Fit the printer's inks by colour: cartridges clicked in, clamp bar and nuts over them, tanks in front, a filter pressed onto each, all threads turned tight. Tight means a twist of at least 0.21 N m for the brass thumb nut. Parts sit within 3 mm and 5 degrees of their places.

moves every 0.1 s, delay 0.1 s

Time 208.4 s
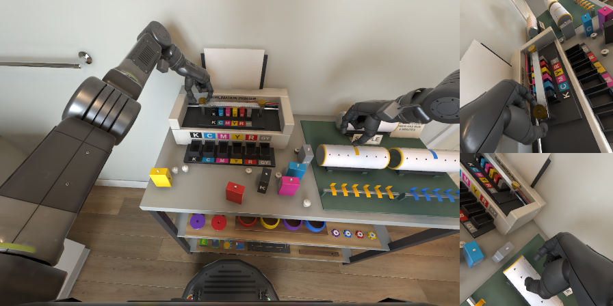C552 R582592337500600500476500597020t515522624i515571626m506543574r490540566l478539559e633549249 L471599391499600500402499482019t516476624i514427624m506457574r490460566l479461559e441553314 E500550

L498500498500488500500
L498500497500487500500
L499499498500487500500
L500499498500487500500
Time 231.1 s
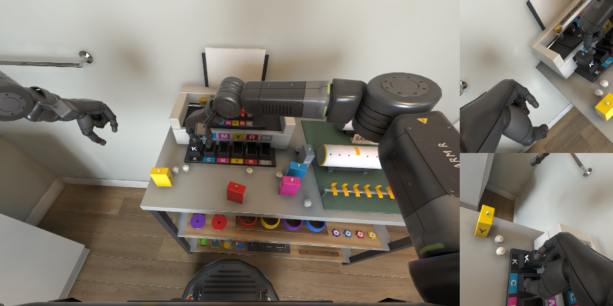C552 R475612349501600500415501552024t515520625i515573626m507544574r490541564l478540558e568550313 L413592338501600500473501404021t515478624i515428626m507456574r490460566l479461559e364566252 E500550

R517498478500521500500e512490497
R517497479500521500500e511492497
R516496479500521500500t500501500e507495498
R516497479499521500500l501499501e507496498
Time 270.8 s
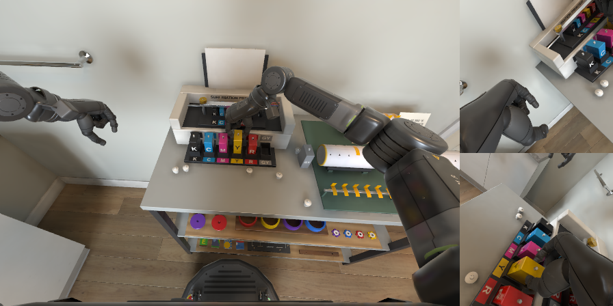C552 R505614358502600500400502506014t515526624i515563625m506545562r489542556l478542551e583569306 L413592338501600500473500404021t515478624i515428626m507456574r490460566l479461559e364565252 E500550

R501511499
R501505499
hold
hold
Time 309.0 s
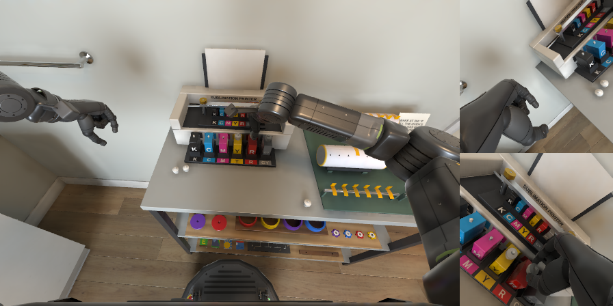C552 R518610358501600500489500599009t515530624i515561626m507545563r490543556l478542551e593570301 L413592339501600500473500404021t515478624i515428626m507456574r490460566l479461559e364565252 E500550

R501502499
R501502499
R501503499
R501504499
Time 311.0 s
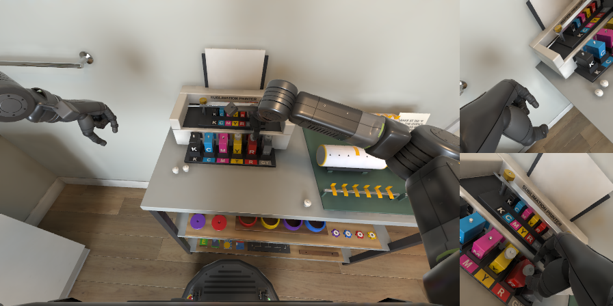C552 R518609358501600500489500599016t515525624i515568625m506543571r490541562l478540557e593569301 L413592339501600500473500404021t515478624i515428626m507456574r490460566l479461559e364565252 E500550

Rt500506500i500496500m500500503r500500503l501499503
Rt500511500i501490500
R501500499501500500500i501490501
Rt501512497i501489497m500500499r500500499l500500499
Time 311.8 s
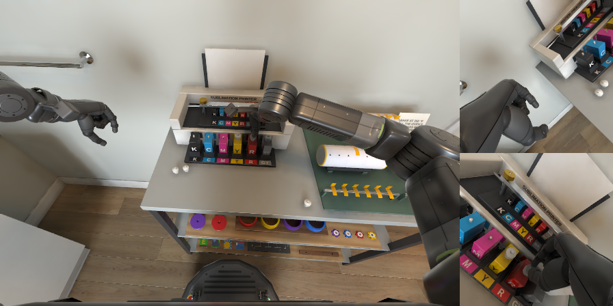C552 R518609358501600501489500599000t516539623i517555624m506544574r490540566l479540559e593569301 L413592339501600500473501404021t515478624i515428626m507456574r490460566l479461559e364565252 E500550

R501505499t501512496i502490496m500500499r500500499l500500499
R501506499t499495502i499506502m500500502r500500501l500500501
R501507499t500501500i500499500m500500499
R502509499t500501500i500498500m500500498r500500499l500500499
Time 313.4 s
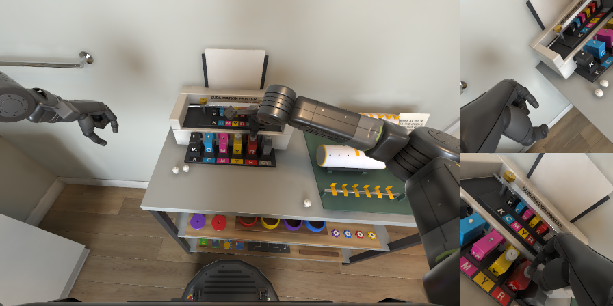C551 R517610359501600503489497599000t515540623i517552623m506544566r490542559l478541554e593570301 L413592339501600500473501404021t515478624i515428626m507456574r490460566l479461559e364565252 E500550

hold
R503494499499498500500
R506487495499495500500t500498501i499504501m500500502r500500501l501499501
R516490482500491500500t500490502i499511502m500500505r500500502l500500502
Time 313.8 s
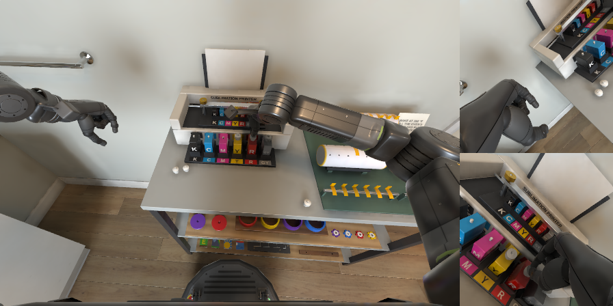C551 R518609359501600502487498599000t515540623i517552623m506544566r490542559l478541554e593570301 L413592339501600500473501404021t515478624i515428626m507456574r490460566l479461559e364565252 E500550

R525501468500488500500t499484502i498516502m500500504r500499507l501498505
R533510458499486500500i499514501r500499506l500499503
R536512455499485500500t500491500m500500502
R536513456499485500500m500500502l500500502e545495456
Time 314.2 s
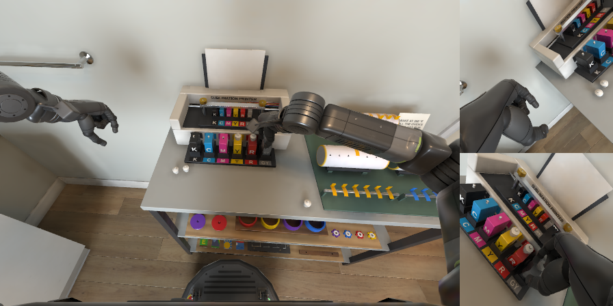C551 R528610346501600502471498596015t514526625i515568625m506544570r490541565l478539558e605569293 L413592339501600500473501404021t515478624i515428626m507456574r490460566l479461559e364565252 E500550

R535513457499485500500m500500502e543491452
R534513457499484500500m500500502
R534513456498484500500
R534513456498484500500m500500502
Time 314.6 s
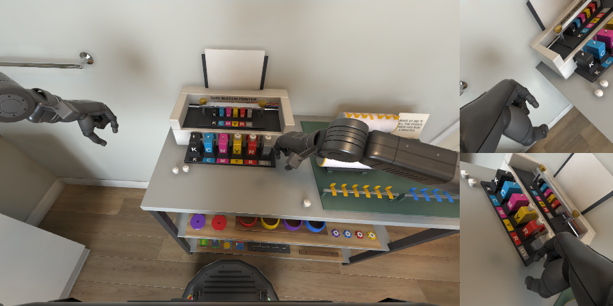C551 R541615330500600502452499588018t515524624i515570625m507544573r490541566l478539559e622567274 L413592339501600500473501404021t515478624i515428626m507456574r490460566l479461559e364565252 E500550

R535513457499485500500
R534513458499485500500
R530512463499486500500
R522513474499489500500
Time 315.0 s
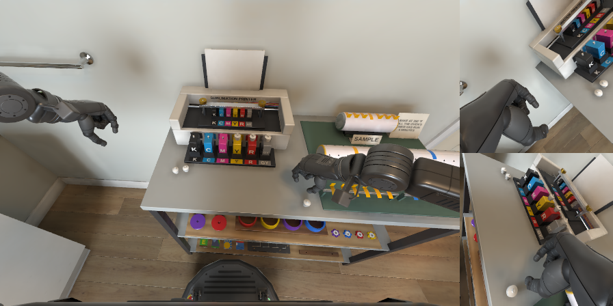C551 R554620313500600501435500576018t515524624i515570625m507544574r490541566l478539559e632560253 L413592339501600500473501404021t515478624i515428626m507456574r490460566l479461559e364565252 E500550

R513513484499492500500
R505509494
R502504499
R500501501
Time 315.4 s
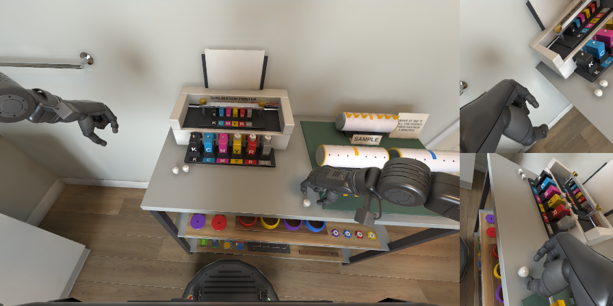C551 R558624307500600500428500570018t515524624i515570625m507544574r490541566l478539559e635556243 L413592339501600500473501404021t515478624i515428626m507456574r490460566l479461559e364565253 E500550

hold
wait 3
R499500501
hold
R500500501
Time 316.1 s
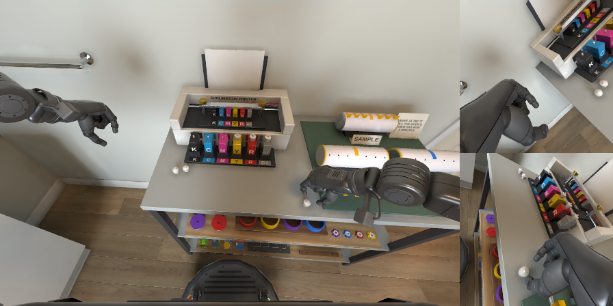C551 R558625307500600500428500570018t515524624i515570625m507544574r490541566l478539559e634556243 L413592339501600500473501404021t515478624i515428626m507456574r490460566l479461559e364565252 E500550

hold
hold
R500507501
R500514501500499500500
R500520501
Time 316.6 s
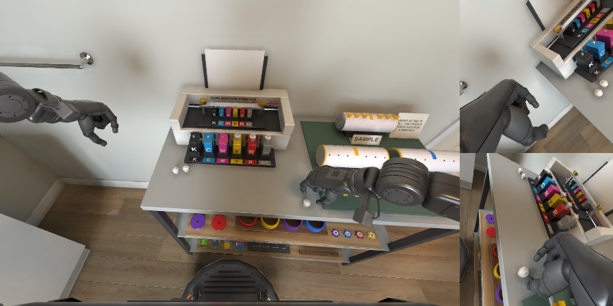C551 R558625308500600500428500570018t515524624i515570625m507544574r490541566l478539559e634557244 L413592339501600500473501404021t515478624i515428626m507456574r490460566l479461559e364565253 E500550

R501521501
R500518500
R500514500
R500507500
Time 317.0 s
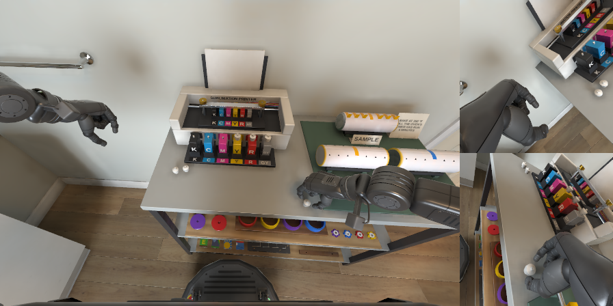C551 R558633308500600500428500569018t515524624i515570625m507544574r490541566l478539559e634559246 L413592339501600500473501404021t515478624i515428626m507456574r490460566l479461559e364565252 E500550

R501503500
hold
hold
Rt500505500i500495500
hold
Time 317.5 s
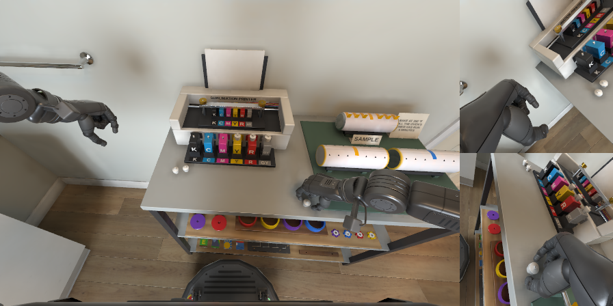C551 R558635308500600500428500569018t515524624i515570625m507544574r490541566l478539559e634560246 L413592339501600500473501404021t515478624i515428626m507456574r490460566l479461559e364565252 E500550

Rt500505500
Rt500505500i500495500
Rt500504500i500495500
Rt500504500i500495500
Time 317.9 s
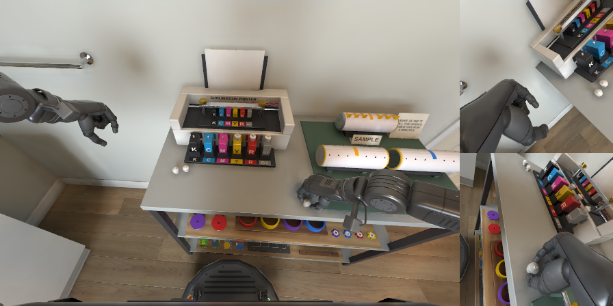C551 R558635308500600500428500569010t515529624i515565625m507544574r490541566l478539559e634560246 L413592339501600500473501404021t515478624i515428626m507456574r490460566l479461559e364565252 E500550

Rt500503499i500496499
Rt500509497i501492497m500500498r500500498l501500498
Rt501514495i502487495m500500497r500500497
Rl501500497
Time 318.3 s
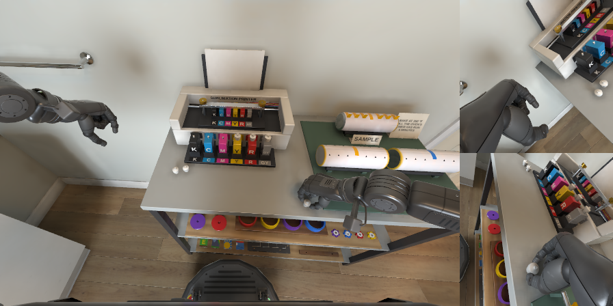C551 R558635308500600500428500569009t515530625i515563626m507544574r490541565l478539559e634560246 L413592339501600500473501404021t515478624i515428626m507456574r490460566l479461559e364565252 E500550

R500494500t501514496i502486496m500500497r500500497
R499483501500501500500m500500497r500500497l501500498
R491475508501502500500m500500497l500500498
R476476519500504500500m500500497r500500497l500500498
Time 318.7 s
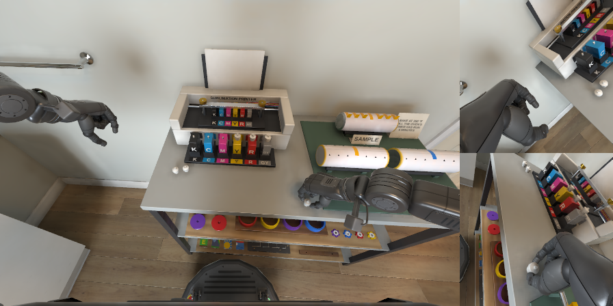C551 R558633308500600500428500569007t515531624i515562625m507544570r490540562l479540556e634559246 L413592339501600500473501404021t515478624i515428626m507456574r490460566l479461559e364565252 E500550

R464479529500505500500e487516544
R457481534500505500500m500500497r500501497l500501498
R456481536500505500500
R455482535500505500500m500500497r500501498l500501498
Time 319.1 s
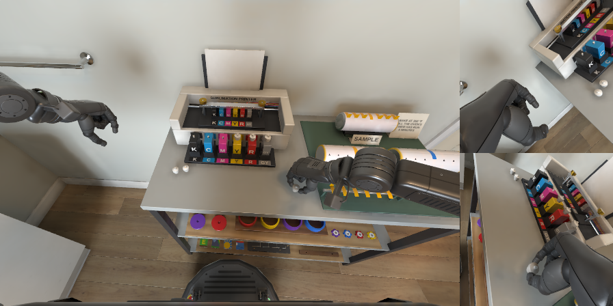C551 R547624317500600500432500573008t515531624i515562625m507544567r490540559l479540554e630564259 L413592339501600500473501404021t515478624i515428626m507456574r490460566l479461559e364565253 E500550

R457481535500505500500
R457481534501505500500m500501498r500501498l500501498
R457481534501505500500
R457482534501505501500e459500544
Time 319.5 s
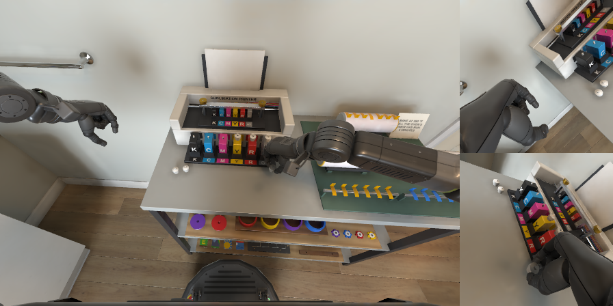C551 R530617331501600500437501578008t515531624i515562625m507544564r490541557l478541552e617570280 L413592339501600500473501404021t515478624i515428626m507456574r490460566l479461559e364565252 E500550

R457482534500504501500
R457481534500504500500
R457481534500505500500
R457481534501505500500
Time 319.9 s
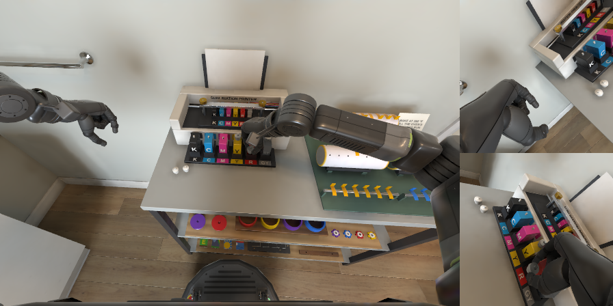C551 R513611344500600499442501581008t515531624i515562625m507545563r490542556l478542551e601569296 L413592339501600500473500404021t515478624i515428626m507456574r490460566l479461559e364565252 E500550

R459485532501505500500
R462492529501505500500
R473503521501504501500
R487514511501503501500
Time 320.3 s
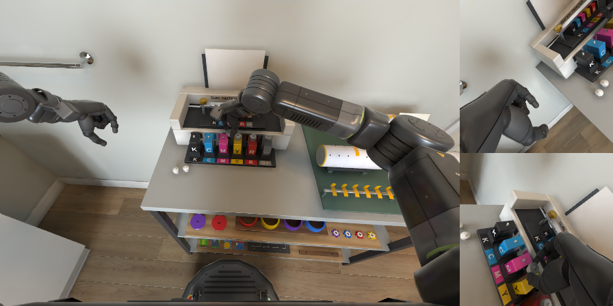C551 R496605357501600499447501585008t515531624i515562625m507545563r490542556l478542551e582567307 L413593339501600500473500404021t515478624i515428626m507456574r490460566l479461559e364565252 E500550

R498516503e496506500
R502510499
hold
hold
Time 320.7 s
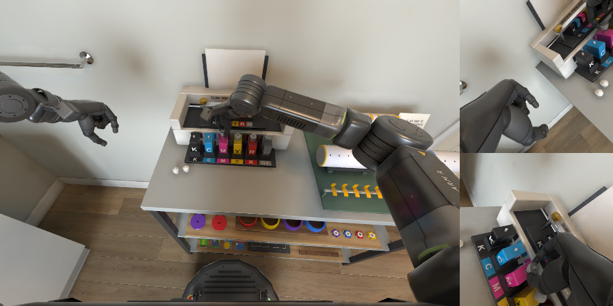C551 R492610360500600500450500586008t515531624i515562625m507545563r490542556l478542551e578569308 L413592338501600500473500404021t515478624i515428626m507456574r490460566l479461559e364565252 E500550

hold
hold
hold
R502498498
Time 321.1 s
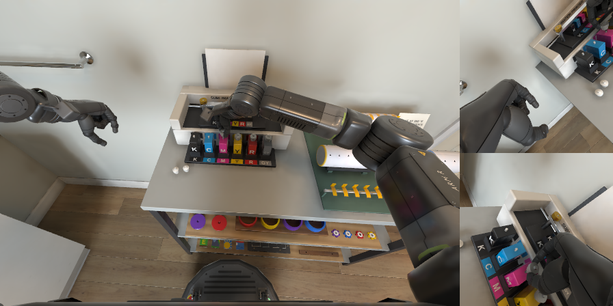C551 R492610360500600500450500586008t515531624i515562625m507545563r490542556l478542551e578569308 L413592339501600500473501404021t515478624i515428626m507456574r490460566l479461559e364565252 E500550

hold
R502498498
hold
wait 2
R500501497502500499500
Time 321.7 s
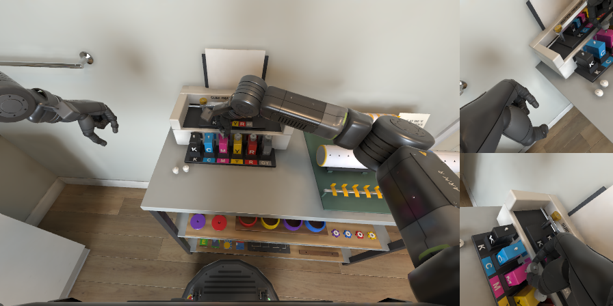C551 R493610360500600500450500586008t515531624i515562625m507545563r490542556l478542551e578569308 L413592339501600500473501404021t515478624i515428626m507456574r490460566l479461559e364565252 E500550

R500502496503500498500
R500503496
R501502498
R500502499
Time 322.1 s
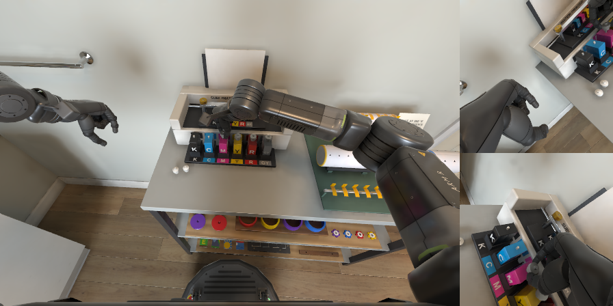C551 R493611359502600503450499586008t515531624i515562625m507545563r490542556l478542551e578569308 L413592339501600500473501404021t515478624i515428626m507456574r490460566l479461559e364565252 E500550

R500502499
R501503499
R501504499
hold
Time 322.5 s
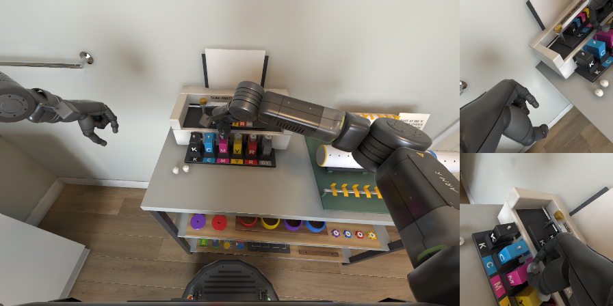C551 R492612359502600503450498586008t515531624i515562625m507545563r490542556l478542551e578570308 L413592339501600500473500404021t515478624i515428626m507456574r490460566l479461559e364565252 E500550

R501501499
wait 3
R501498499t500507498i501493498
Rt501500500i500499500
R501497499t500499500i500501500
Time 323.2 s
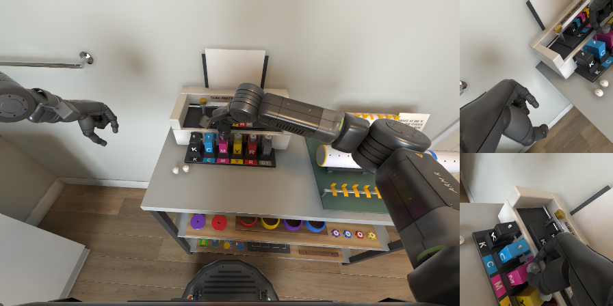C551 R492613359502600503450499586009t515531624i515563625m507545563r490542556l478542551e578570308 L413592339501600500473501404021t515478624i515428626m507456574r490460566l479461559e364565252 E500550

R501496499t500498500i500502500
R501491500t500498500i500502500
R501487500t500497500i500503500
R501489500i500503500m500500501r500500501
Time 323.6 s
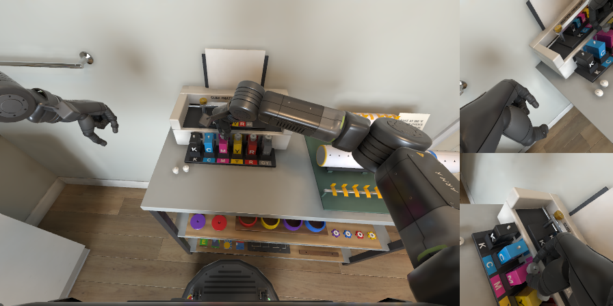C551 R492611359502600503450499586012t515528624i515565626m507545563r490542556l478542551e578570308 L413592339501600500473500404021t515478624i515428626m507456574r490460566l479461559e364565252 E500550

R501494499m500501503r500498503l500499501
Rt500499500m500498507r500499506l501498505
Rm499498508r500499504l500498504
Rm499499504r500500503l501498504
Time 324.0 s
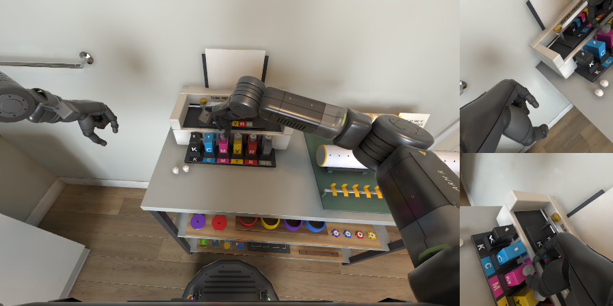C551 R492609360502600503450499586015t515526624i515568626m507544568r490540560l478540553e578568308 L413592339501600500473500404021t515478624i515428626m507456574r490460566l479461559e364565252 E500550

Rt500506500i500494500m499500505r500500505l500499505
R501499499501500500500t500510500
Rt500507500i500494500m500500503
Rt500504500i501493500
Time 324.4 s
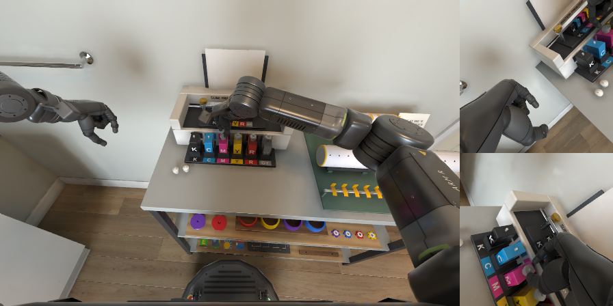C551 R492609360502600503450498586006t515532624i515563626m506543574r490540565l478539559e578568308 L413592339501600500473501404021t515478624i515428626m507456574r490460566l479461559e364565252 E500550

Rt500503499i501494498
Rt502520493i504479492m500500498r500500498l501501499
R501501499t500501500i500498500m500500501r500500501l501500500
R501503499t501512495i501487495m500500499r500500499l501501499
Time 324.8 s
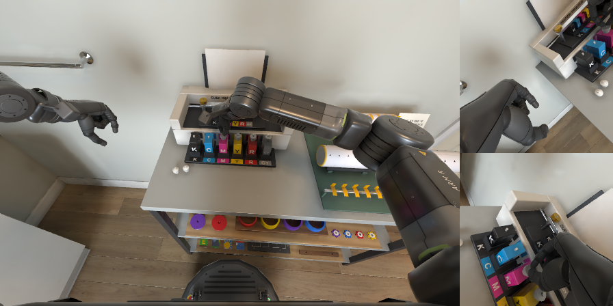C551 R492609360502600503450498586000t516541622i518552623m506544573r490541565l479539559e578569308 L413592339501600500473501404021t515478624i515428626m507456574r490460566l479461559e364565252 E500550

R501505499t501503499i500495499m500500497r500500497l501500497
R501506499t500497501i500502501m500500501r500500501l500500501
R502507499t500501501i500499500m500500499r499500500l499500500
R502509499t500501500m500500499r499500500l500501500
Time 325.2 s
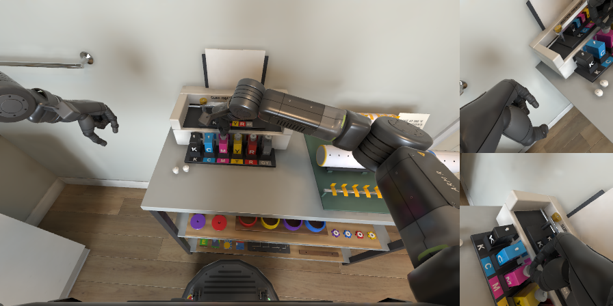C551 R492610360501600504450497586000t515541622i517553624m506543573r490540564l479539558e578569308 L413592339501600500473501404021t515478624i515428626m507456574r490460566l479461559e364565252 E500550

R502511499i500497499m500500497r500500497l500501498
R502514499t501501500m500500497l501500498
R502515500m500500497r500500497l500500498
R503517500m500500497r500500497l500500498
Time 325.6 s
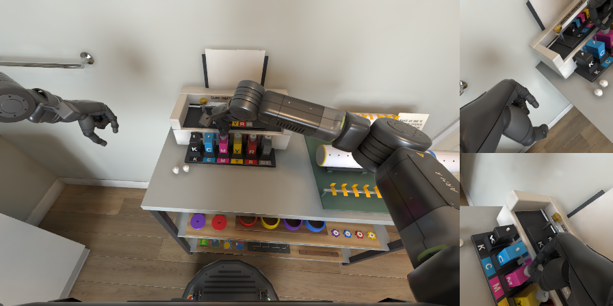C551 R492611360501600505450496586000t514541622i517553624m506544570r490540562l479540557e578570309 L413592339501600501473501404021t515478624i515428626m507456574r490460566l479461559e364565253 E500550

R503519500m500500497l500500498
R503521500m500500497r500501498l501501498
R503523500r500501498l501501498
R501501503500500500500m500501498l500501498
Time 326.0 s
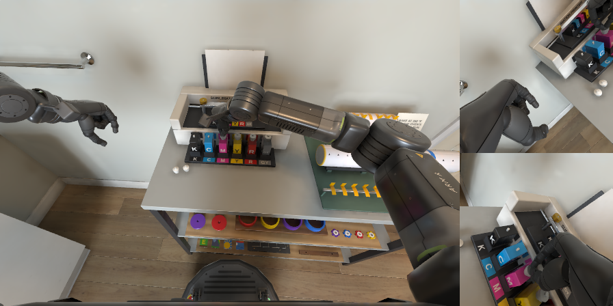C551 R492611361501600505449496586000t514541622i517553624m506544566r490541560l479540554e578570309 L413592339501600501473501404021t515478624i515428626m507456574r490460566l479461559e364565254 E500550

R501501503r500501498
hold
hold
hold
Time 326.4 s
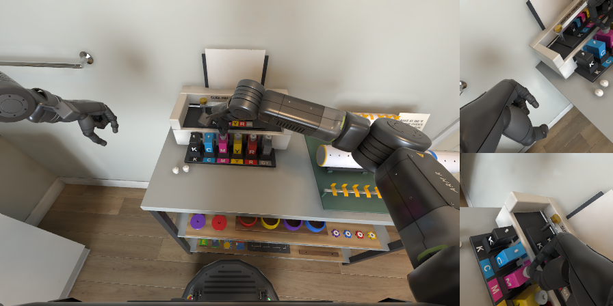C551 R492610360501600505449496586000t515540623i517551624m506545565r490542558l478541552e578570308 L413592339501600500473500404021t515478624i515428626m507456574r490460566l479461559e364565252 E500550

hold
R501494499499502500500i500499500r500500501
R497487498499505500500t500496501i499505501m500500502r500499502l500500502
R483490491499509500500t500487501i499513501m500497505r500499507l501498506
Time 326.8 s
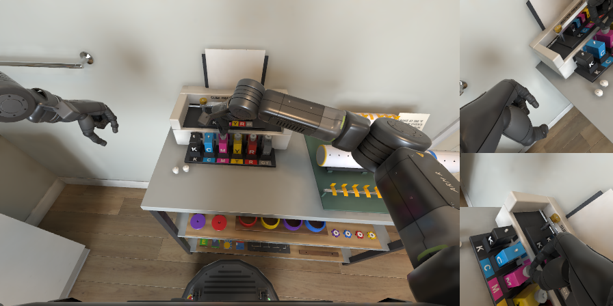C551 R492609360501600505451496587000t515540623i517553624m506545565r490542558l478541552e578570308 L413592339501600500473501404021t515478624i515428626m507456574r490460566l479461559e364565252 E500550

R468500483499513500500t500484501i498517501m500499505r500500505l500499504 L501499499
R458508476499516500500m500500503r500500504e456506507
R455511475499517501500m500500502r500500502l500500502e450506505
R454511475499516501500i500502500m500500502l501499503e447506502
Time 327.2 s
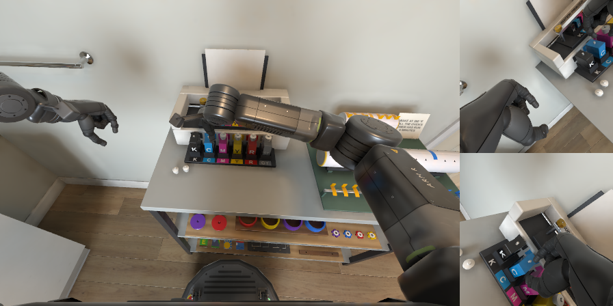C551 R479609354501600503467498594016t515525624i515569626m506544570r490541564l478540557e567570310 L413592339501600500473501404021t515478624i515428626m507456574r490460566l479461559e364565252 E500550

R455512475499516500500m500500502r500500502e445505499
R456512475499515500500m500500502r500499501e444497498
R457513476499515501500m500500502r500499501e445497494
R462516479500514501500m500500502e449502490
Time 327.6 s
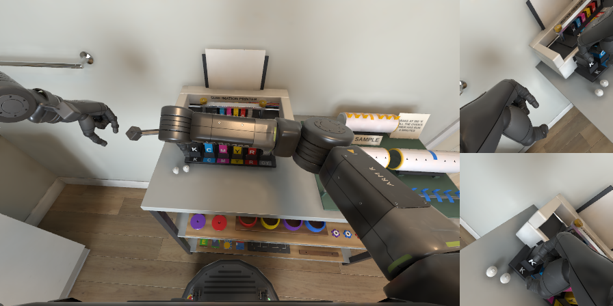C551 R461615344501600501488499599018t515524624i515570626m506543572r490540566l479539560e546571311 L413593339501600500473500404021t515478624i515428626m507456574r490460566l479461559e365565252 E500550

R469520482499514501500e455509486
R482522489499511500500e470511488
R494519495500507501500
R501512499500503500500
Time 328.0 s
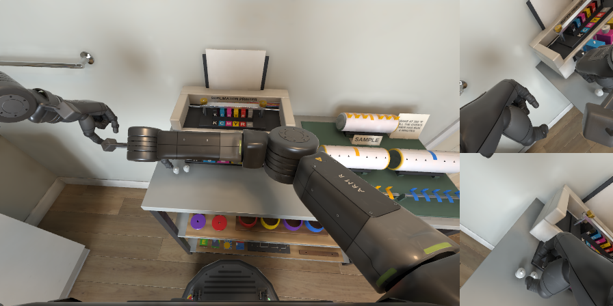C551 R451623339501600500505500600018t515524624i515570626m506543574r490540566l479539560e530573307 L413593339501600500473501404021t515478624i515428626m507456574r490460566l479461559e365565253 E500550

hold
R501500499500500500500
hold
hold
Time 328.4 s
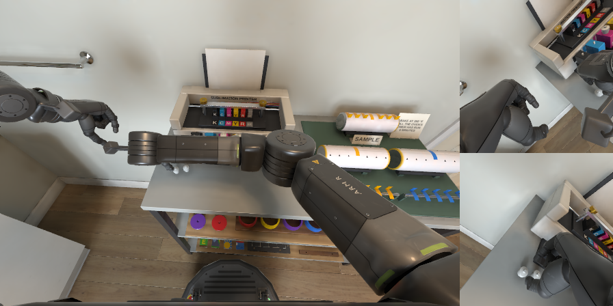C551 R450625338501600500507500600018t515524624i515570626m506543574r490540566l479539560e528575306 L413592339501600500473501404021t515478624i515428626m507456574r490460566l479461559e365565252 E500550

R500506500
R500513500
R500519499500500501500
R501519499
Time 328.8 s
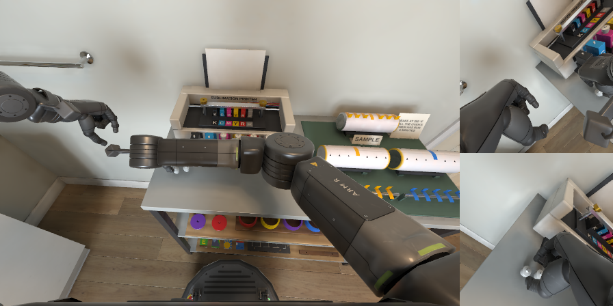C551 R450628338501600500507500600018t515524624i515570626m506543574r490540566l479539560e528577305 L413592339501600500473501404021t515478624i515428626m507456574r490460566l479461559e365565252 E500550

R501517499
R501513499
R501507499
hold
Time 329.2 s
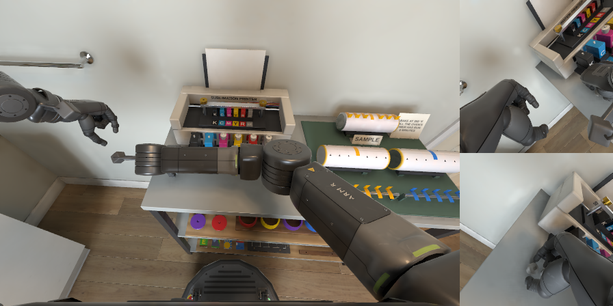C551 R450635338500600500507500600018t515524624i515570626m506543574r490540566l479539560e528580304 L413592339501600500473501404021t515478624i515428626m507456574r490460566l479461559e365565252 E500550

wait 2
Rt500505500i500494500
hold
Ri500494500
Rt500504500i500494500
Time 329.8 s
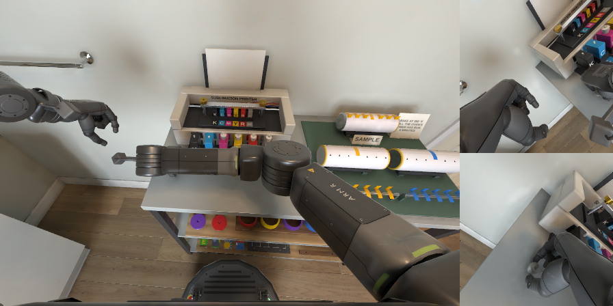C551 R450635338500600500507500600013t515527624i515566626m506543574r490540566l479539560e528581303 L413592339501600500473501404021t515478624i515428626m507456574r490460566l479461559e365565252 E500550

Rt500504500i500494500
Rt500501500i500498499
Rt500504499i501494498l500500499
Rt501510497i502489496m500500497r500500497l500500498
